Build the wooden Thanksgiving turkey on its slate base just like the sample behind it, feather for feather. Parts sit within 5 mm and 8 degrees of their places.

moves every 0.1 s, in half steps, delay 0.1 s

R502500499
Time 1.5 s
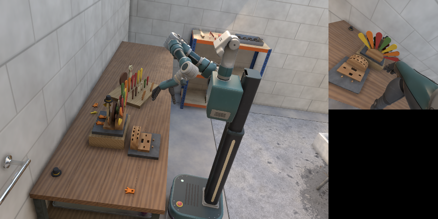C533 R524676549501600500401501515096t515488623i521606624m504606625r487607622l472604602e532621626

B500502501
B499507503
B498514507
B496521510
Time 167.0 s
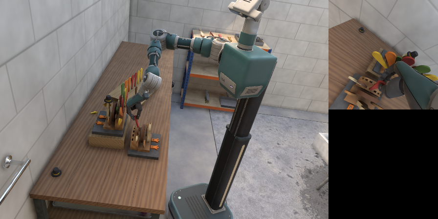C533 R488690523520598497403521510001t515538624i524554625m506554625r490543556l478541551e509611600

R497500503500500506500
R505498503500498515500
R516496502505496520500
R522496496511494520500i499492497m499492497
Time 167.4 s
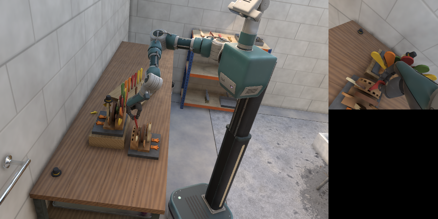C533 R488690524514599498402515510001t515538624i524554625m506554625r490543556l478541551e509611601

R523500485520494520500e485498455
R523504477522494518500e482498435
R523506475522496518500
R523508477521496516500
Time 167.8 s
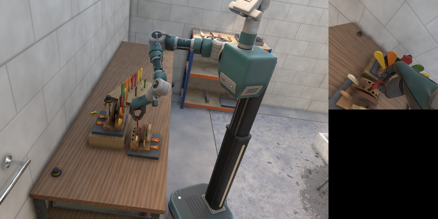C533 R491690521501599510400500506001t515538624i525554625m506554625r490543556l478541551e507611593

R519508484515498512500
hold
R506506500
hold
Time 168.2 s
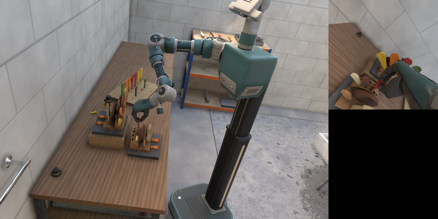C533 R493690519493598518400492505001t515538624i525554625m506554626r490543556l478541551e505612583

hold
hold
R498488499497502495500
R496472501492504490500
R488468507484508481500
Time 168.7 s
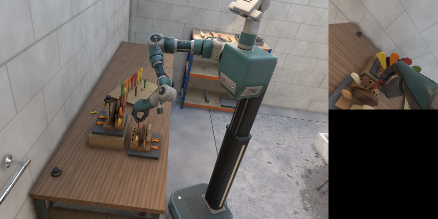C533 R493690519494598518400493505001t515538624i525554625m506555626r490543556l478541551e505612584

R488480513480510476500
R483490516476512473500
R484494514476510473500e515492558
R487502511480510476500e514498547
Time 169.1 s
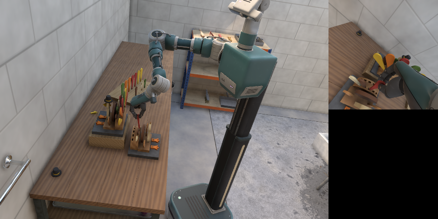C533 R491686521510599505401509511001t515538624i525554625m506555626r490543556l478541551e507610594

R492506508484508483500
R499508504490504491500
hold
hold
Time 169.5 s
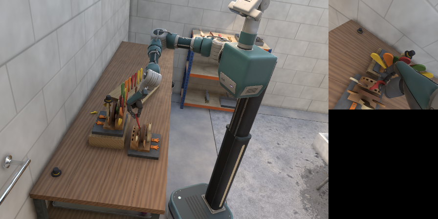C533 R489687522523597493404523514001t515538624i525554625m506555626r490543556l478541551e510610601

hold
hold
R500508500504498501500m499491495
R498516501508498502500
R499518502507498504500
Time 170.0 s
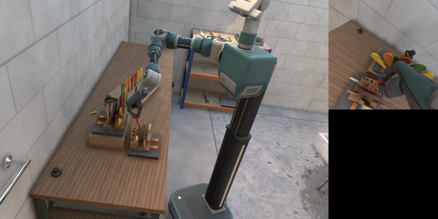C533 R489687522523597493404523514001t515538624i525554625m506555626r490543556l478541551e510610601

R502512501
R504508501
R502506501
R498504501
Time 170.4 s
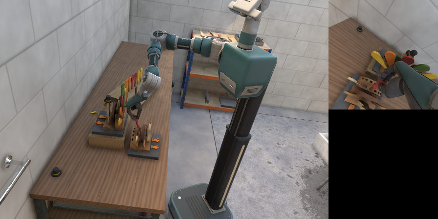C533 R488690523521598497403521514001t515538624i525554625m505554626r490543556l478541551e509612600

R496502501
R501498502502498509500
R511496505504496518500
R519496499509494521500
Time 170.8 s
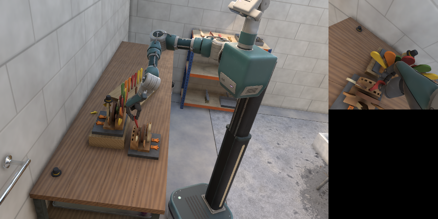C533 R487691523519598497403520514001t515538624i525554625m505554626r490543556l478541551e509612600

R523498492515494521500
R524502480520494520500e484502444
R523504475522494518500e483498433
R521506477521496516500e487506434
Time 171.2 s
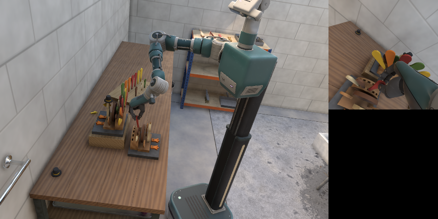C533 R490691523505600506401505511001t515538624i525554625m505554626r490543556l478541551e508613595

R518504480517498515500e490506444
R513504489510498509500e495506464
R507500496e499504487
R504498499502500501500
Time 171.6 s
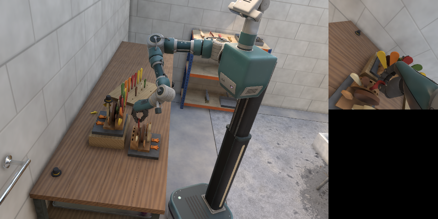C533 R493692519495598517401494508001t515538624i525554625m505554625r490543556l478541551e506613583

hold
hold
hold
hold
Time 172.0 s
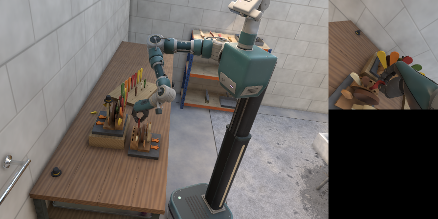C533 R493691519495598518401493508001t515538624i525554625m505554625r490543556l478541551e506614583

R502508501
R503518503
R503522505
R503518503t501513496i498493498m500493497
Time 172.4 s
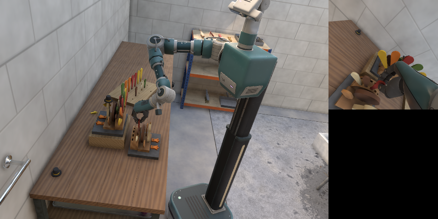C533 R493693519495598518401494508001t515538624i525554625m505554625r490543556l478541551e506615583

R502510501t500504499i499498499m500498499
Rt500499500i500501500m500501500
Rt500499500i500502500m500501500
Rt500499500i500502500m500502500
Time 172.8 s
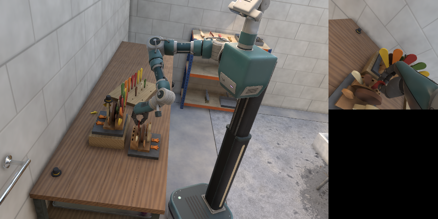C533 R493696520495598518401493508003t515537624i525555626m505555626r490543556l478541551e506616583

Rt500498500i500502500m500502500
Rt500494500i500507500m500506500r500499501l500499501
Rt500492500i500509500m500508500r500499502l501497503
Rt500494500m501507500r500498506l500498505
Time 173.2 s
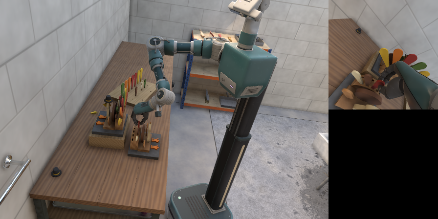C533 R493696520495598518401494508012t515533624i525560626m505560626r490543556l478541551e506616583

Ri499503500r500499504
Ri499501500r500499507l500500502
Rr500499505l501500502
Rr500499503
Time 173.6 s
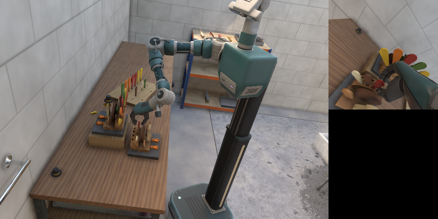C533 R493696520495598518401494508022t515528624i524565626m506565626r490541562l478539556e506616583

Rr500500502
Rl500500502
hold
Rl500500502
hold
R503486497t500498500i500502500m500502500
R504464493
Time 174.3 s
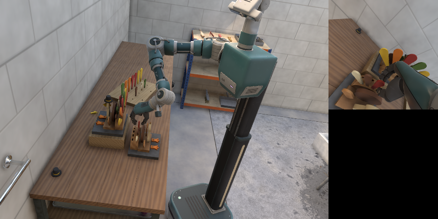C533 R493696520495598518401494508022t515528624i524565626m506565626r490540566l479539559e506616583

R505440505e499466520
R504426532500502500500e503454549
R504424563498502499500e513448576
R503432588498504499500
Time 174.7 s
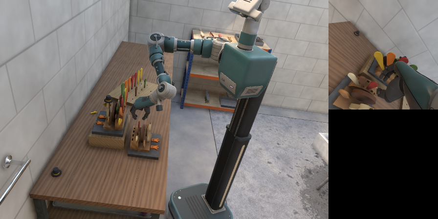C533 R493686522495598518401493508026t515526624i524567626m506567626r490540566l479539560e506610587

R501446602498504499500
R500456608498506499500
R499466610498506499500e562480622
R501470610498506499500e575482622
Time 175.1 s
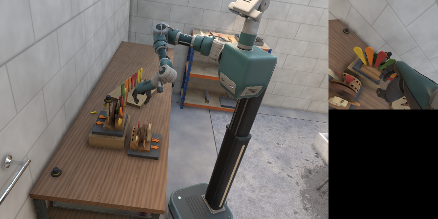C533 R493673544496599516401494512026t515526624i524567626m506567626r490540566l479539560e516602616

R501476610498506501500e588496619
R501482612496506501500e605506619
R500488614496506499500
R500490616496508501500
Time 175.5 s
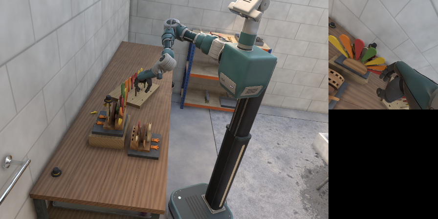C533 R493670564496599513401494516026t515526624i524567626m506567626r490540566l479539560e530602633

R500498614498508501500
R500500614498508501500
R500506614496506501500
R498508615496508501500e625528542
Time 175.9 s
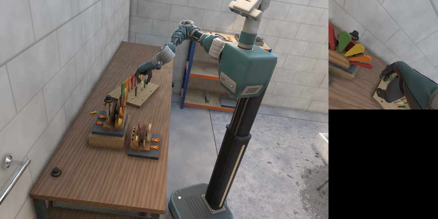C533 R492669587497599511402495521026t515526624i524567626m506567626r490540566l479539560e554606650

R500514616496508501500e616528529
R498518613496508501500e602522519
R499522612496508501500e588514511
R499526612498506501500e575512506
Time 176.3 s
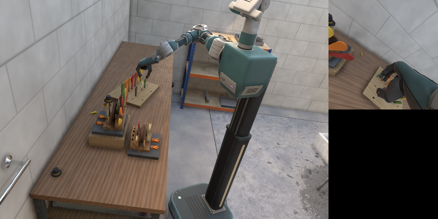C533 R491672610497600507403496526026t515526624i524567626m506567626r490540566l479539560e577610657

R499530610498506501500
R499534610498508501500
R498538607496508501500
R498542607496506501500e521500499
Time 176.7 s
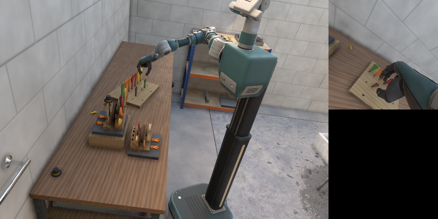C533 R490678632497600504405496530026t515526624i524567626m506567626r490540566l479539560e589612658

R499546603498506501500e515504500
R500552601498506501500e500502500
R499558597498506501500e485502500
R498564593e471498500
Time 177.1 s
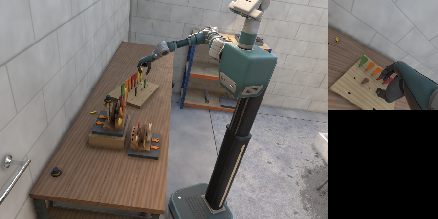C533 R490687654497600502406497534026t515526624i524567626m506567626r490540566l479539560e592612658

R498566578499504502500
R496564559
R498554537499502502500
R500540516
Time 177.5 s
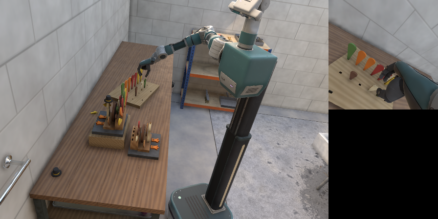C533 R489701670496600500407497537026t515526624i524567626m506567626r490540566l479539560e586612658

R501524502
R501510496
hold
hold
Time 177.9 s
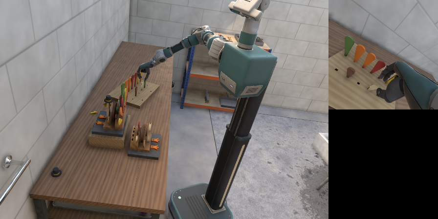C533 R488707673496600500407496537026t515526624i524567626m506567626r490540566l479539560e582612657

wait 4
R502500494
hold
hold
R501498496
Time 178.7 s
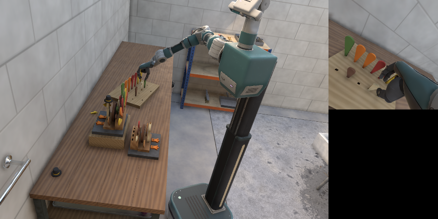C533 R488707672496600500407496537026t515526624i524567626m506567626r490540566l479539560e582612657

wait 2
R501524498
R501546498t500503500i500497500m500498500
R498550499502500501500t501505499i500497499m500497499r500500499e442498493
R498536499t500502500i500498500m500498500r500499500e434476491
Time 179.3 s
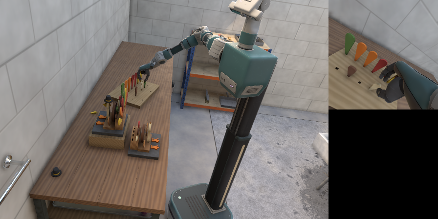C533 R488711673496600500407496537025t515527624i524567626m506567626r490540566l479539560e579614657

R503522497m500499500e444472491
R503510495e467488493
Re486498496
Rt500501500i500498500m500498500r500501500
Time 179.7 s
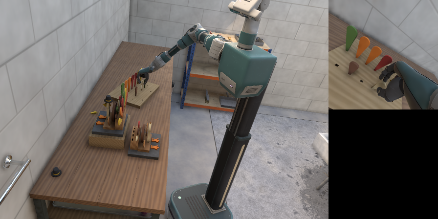C533 R488717673496600501407495537021t515529624i524565626m506565626r490540566l479539560e570610656

Rt500505500i500494500m500494500
hold
Rt500505500i500494500m500494500
Rt500504500i500494500m500494500
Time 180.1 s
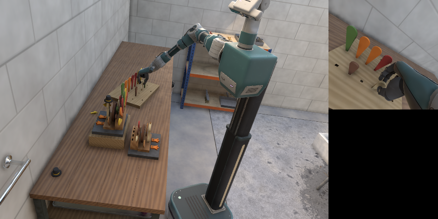C533 R488717673495600501407495538013t515532624i524560626m506560626r490540566l479539560e570610656

Rt500504500i500494500m500494500
Rt500504500i500493499m500494499
Rt500501499i500497499m500499499
Rt501509497i499496498m500497498r500500499l500500499
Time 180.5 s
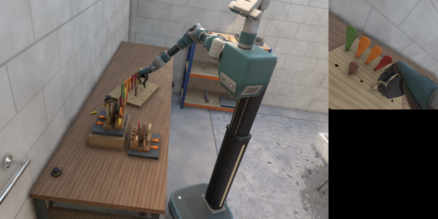C533 R487717673495600501407495538003t515535625i524554626m506554626r490540566l479539560e570610656

Rt502516494i498494497m500494496r500500497l501500497
Rt502519493i498492497m499491496
Rr500500497l501501497
Rr500500497l501500497
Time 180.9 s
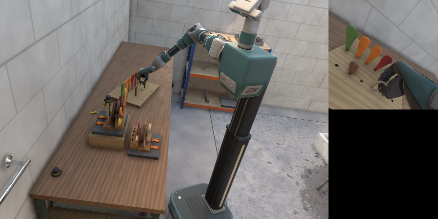C533 R488717673495600501407495538001t515537624i524553625m506553625r490540564l479539557e570610656

Rl500500498
Rr500500497l500500498
hold
Rr500500497l500501498
hold
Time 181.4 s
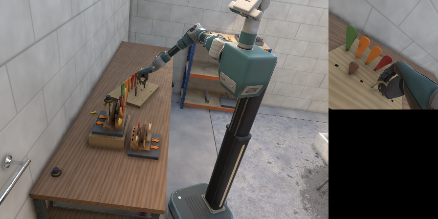C533 R487717673495600501407495538001t515537624i524553625m505553625r491540559l479540553e570610656

R502496499
Ri497491496r499501498l500501499
hold
hold
R502474499r500502499l500501499
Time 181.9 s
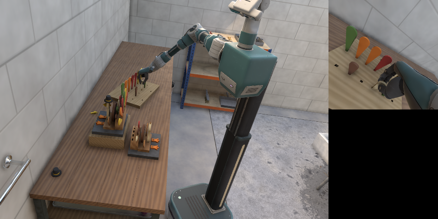C533 R487717673495600501407495538001t515537624i523553625m505553625r490541557l478541552e570610656

R502448499
R503416497
R502394492e546452506
R500384484
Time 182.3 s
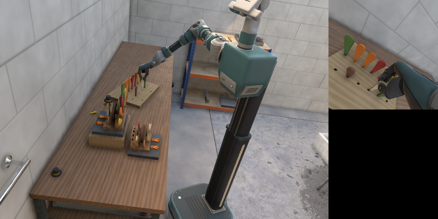C533 R488705673495600501407495538001t515537624i523553625m505553625r490543556l478542551e574605657

R502384471
R503390459
R501394449
R500400438
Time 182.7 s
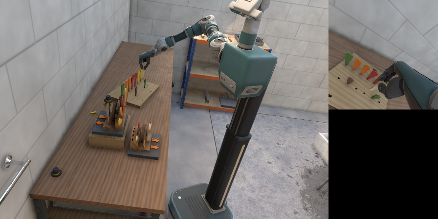C533 R488682667495600501407495537001t515537624i523553625m505553625r490543556l478542551e585596658

R499404427e527492499
R499410419
R500416415
R500426409
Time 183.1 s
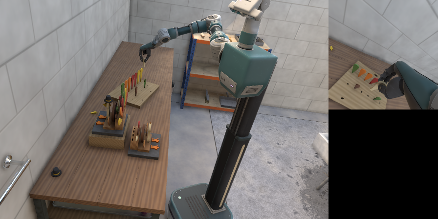C533 R488663653495600501407495537001t515537624i523553625m505553625r490543556l478542551e592593657

R499432402499498498500
R499440396499494496500
R498448394497492495500
R497458387497492495500e452518502
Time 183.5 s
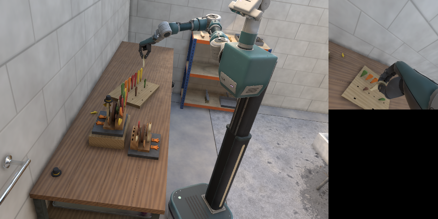C533 R488650634497600501406497535001t515537624i523553625m505553625r490543556l478542551e590592657

R498466385498492493500
R499476382498490491500
R499486382498490491500
R499496382498488491500
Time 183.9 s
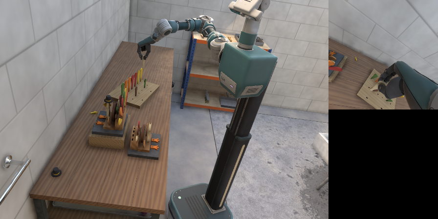C533 R488644611502600500404502529001t515537624i523553625m505553625r490543556l478542551e578596657

R499504382498488491500
R499514380498488491500t501518494i499492497
R499520382498488491500
R500530384498488491500
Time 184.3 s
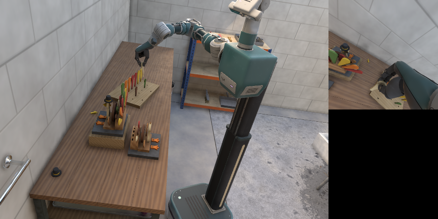C533 R488646588508600499403508521001t515537624i524553625m505553625r490543556l478542551e558602652

R499536388498488491500
R501544390498488491500e414536442
R502548393498488491500e420534435
R503554395500488492500e427536433
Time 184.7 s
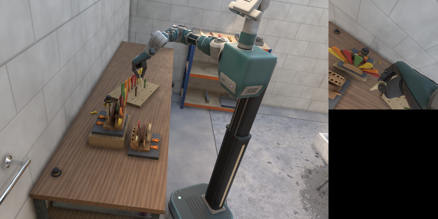C533 R488653566514599499402514513001t515537624i524553625m505553626r490543556l478542551e539611641

R503562397500490494500
R504568402500490494500
R504572408500490494500
R503576412499492496500
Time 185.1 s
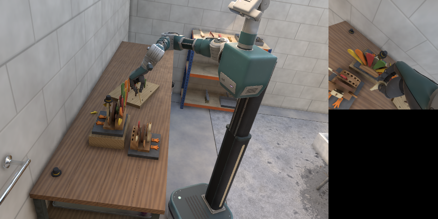C533 R488666545520598501402520506001t515537624i524553625m505553626r490543556l478542551e525619626

R503578418499494496500
R506574431499494498500
R506566448499496498500e487532457
R510550472500498500500e494518478
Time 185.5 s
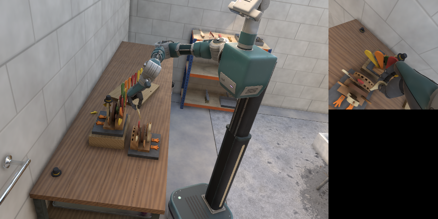C533 R488681530523597502403523501001t515537624i524553625m505553626r490543556l478542551e518629612

R509534490
R509516498
hold
hold
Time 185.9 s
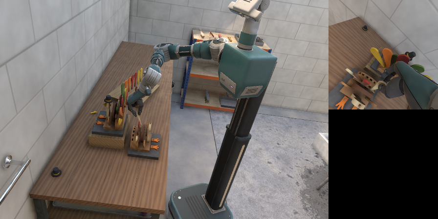C533 R489688528523597502403523501001t515537624i524553625m505553626r490543556l478542551e517632609

hold
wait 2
R499508498499500502500
R495516497
R495518497499500502500
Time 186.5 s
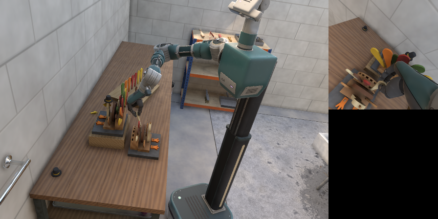C533 R489689528523597502403522501001t515537624i524553625m505553626r490543556l478542551e518632609

R499510496
R503506497
R502504499
R498504499
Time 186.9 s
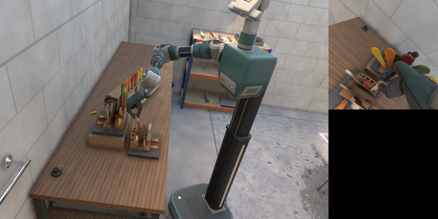C533 R488691527522598501402522501001t515537624i524553625m505553626r490543556l478542551e518633609

R495502497499500502500
R500500494501502511500
R510496492499504518500
R519496497494504521500
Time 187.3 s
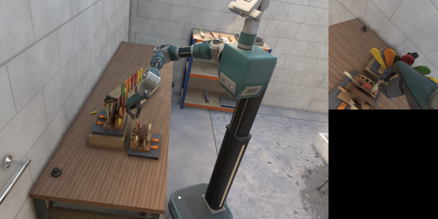C533 R487692527518598502402518501001t515538624i524553625m505553626r490543556l478542551e518634608

R522498504488506522500
R524502513482506522500
R526504517480506521500
R526504519483504518500
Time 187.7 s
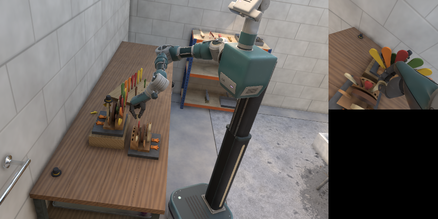C533 R490691528503600492400503505001t515538624i524553626m505553626r490543556l478542551e521636612

R523504514486504515500
R514502508491502510500
hold
R502500499
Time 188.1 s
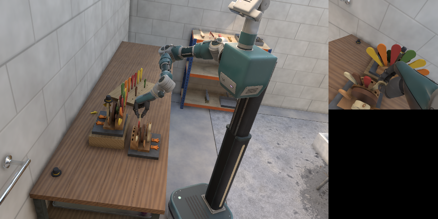C533 R493692531493598483400494507001t515537624i524553626m505553626r490543556l478542551e526637619

Rt502517493i497491496m500491495
hold
hold
hold
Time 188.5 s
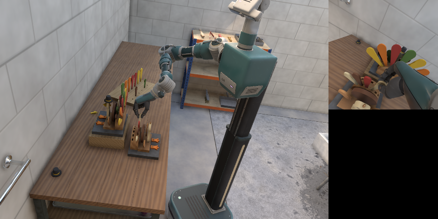C533 R493692530493598484400495507001t515537624i523553625m505553625r490543556l478542551e526637619

hold
R502500501
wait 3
R502510499
R503518497
